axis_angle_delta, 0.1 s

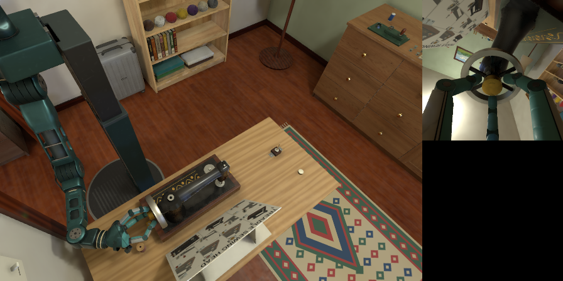R -28 500 200, -100 5 0, -5 -100 8, 47, tips 0 -32 152, 27 16 152, -28 16 153. Base. Camera -30 830 1113, -35 -42 -84, -79 61 3

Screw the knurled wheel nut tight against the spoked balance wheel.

position: -0.1 0.0 0.0; rotation: -0.78 0.23 0.58 0.3; gripper: 4.2; thumb: 0.0 0.3 0.0; index: -0.3 -0.1 0.0; middle: 0.4 -0.2 0.0
base: 0.0 0.0 0.0
